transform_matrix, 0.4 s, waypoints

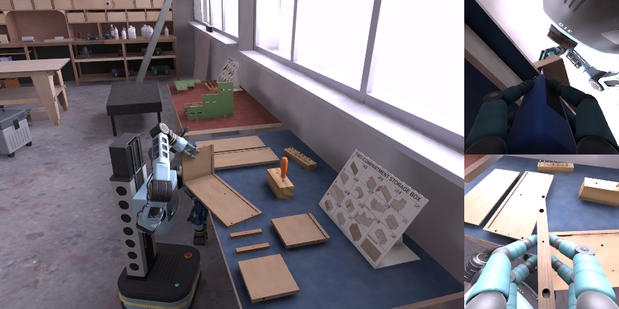R 241 26 1010, 59 46 -67, 62 -78 0, 7, tips 18 -10 130, 19 14 131, -19 14 131, -19 -9 130. L 249 29 678, 2 0 100, -47 -88 1, 16, tips 20 15 128, 19 -17 130, -19 -16 130, -19 16 130. Base. Camera 653 -1471 1735, -13 89 -43, 99 14 -1
right matrix: 0.521 0.621 0.586 0.241 0.416 -0.784 0.460 0.026 0.745 0.004 -0.667 1.010; gripper: 0.007; thumb: 0.018 -0.010 0.130; index: 0.019 0.014 0.131; middle: -0.019 0.014 0.131; ring: -0.019 -0.009 0.130
left matrix: -0.883 -0.469 0.016 0.249 0.469 -0.883 0.001 0.029 0.014 0.008 1.000 0.678; gripper: 0.016; thumb: 0.020 0.015 0.128; index: 0.019 -0.017 0.130; middle: -0.019 -0.016 0.130; ring: -0.019 0.016 0.130
base: 0.000 0.000 0.000

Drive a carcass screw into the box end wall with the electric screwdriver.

right matrix: 0.525 0.616 0.587 0.240 0.410 -0.788 0.460 0.026 0.746 -0.001 -0.666 1.011; gripper: 0.000; thumb: 0.018 0.028 0.100; index: 0.019 -0.037 0.068; middle: -0.019 -0.038 0.068; ring: -0.019 0.039 0.072
left matrix: -0.883 -0.469 0.016 0.249 0.469 -0.883 0.001 0.029 0.013 0.008 1.000 0.690; gripper: 0.001; thumb: 0.016 -0.021 0.104; index: 0.024 0.034 0.074; middle: -0.015 0.034 0.074; ring: -0.015 -0.034 0.072
